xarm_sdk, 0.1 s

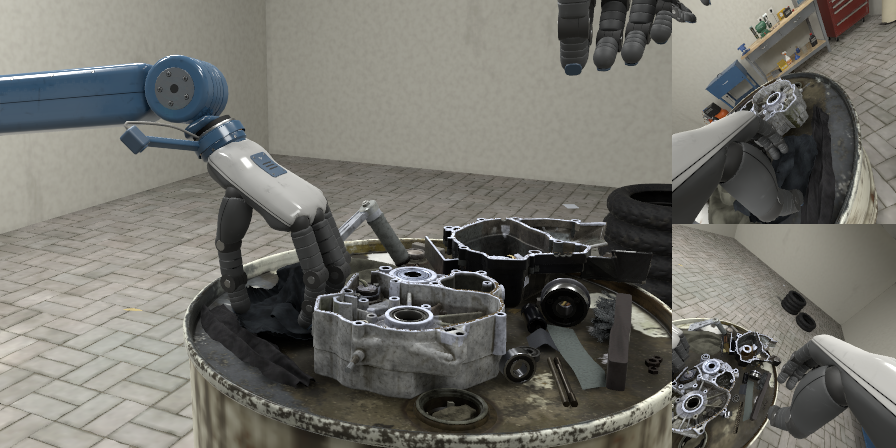R 598 -470 333, 0 0 -100, 100 0 0, 42, tips 21 35 177, 30 99 178, 6 98 178, -18 99 173, -39 103 155. L 608 -138 27, 0 1 -100, -6 100 1, 70, tips 21 -22 177, 30 -114 178, 6 -113 178, -17 -109 173, -39 -112 156. Camera -121 -595 366, 86 44 -27, 46 -89 0
right.set_servo_cartesian([598.4, -470.3, 332.9, -179.9, -0.1, 90.0])
right.set_gripper_position(264)
right.move_thumb(21.4, 34.7, 176.7)
right.move_index(29.6, 98.6, 178.0)
right.move_middle(5.9, 98.4, 177.9)
right.move_ring(-17.6, 99.4, 172.7)
right.move_little(-39.3, 102.7, 155.1)
left.set_servo_cartesian([608.1, -137.5, 26.8, 179.7, -0.2, -176.6])
left.set_gripper_position(440)
left.move_thumb(21.3, -21.7, 176.8)
left.move_index(29.9, -113.9, 177.9)
left.move_middle(5.6, -113.2, 178.0)
left.move_ring(-17.3, -108.8, 173.1)
left.move_little(-38.8, -112.5, 155.6)

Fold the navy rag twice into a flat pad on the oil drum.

right.set_servo_cartesian([598.2, -470.0, 333.2, -179.9, -0.1, 90.0])
right.move_thumb(21.4, 34.4, 176.7)
right.move_index(29.6, 98.5, 177.4)
right.move_ring(-17.6, 99.3, 172.7)
right.move_little(-39.2, 102.5, 155.0)
left.set_servo_cartesian([610.0, -136.8, 40.6, 181.9, -0.3, -176.6])
left.set_gripper_position(443)
left.move_thumb(21.5, -20.8, 176.8)
left.move_index(29.9, -112.9, 177.9)
left.move_middle(5.6, -112.5, 177.9)
left.move_ring(-17.7, -112.5, 173.1)
left.move_little(-38.6, -115.3, 155.3)
